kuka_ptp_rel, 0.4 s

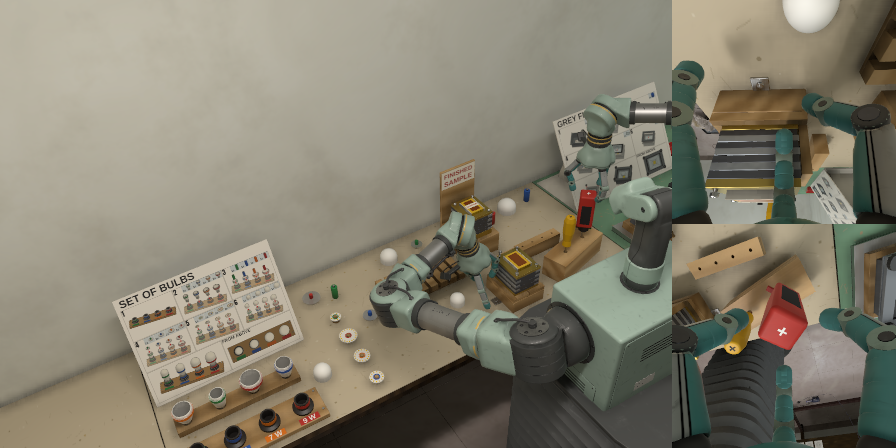R joints 129 54 -126 101 -100 99 -34, 474 -345 244, 0 0 -100, -73 -68 0, 71, tips 0 -44 146, 38 22 146, -38 22 146. L joints 73 24 -79 100 -126 92 74, 483 -2 73, -1 -35 -94, 88 44 -17, 74, tips 0 27 146, 71 -41 147, -22 -13 147. Torso joints 348. Base. Camera -520 794 1344, 72 -28 -63, -44 -89 -12

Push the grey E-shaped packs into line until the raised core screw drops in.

R: PTP_REL {A1 0.06, A2 -0.01, A3 0.02, A4 0.05, A5 0.00, A6 0.07, A7 0.03}
R: GRIP(71.7)
L: PTP_REL {A1 0.44, A2 1.46, A3 -0.52, A4 0.79, A5 0.02, A6 0.59, A7 -0.66}
L: GRIP(74.9)
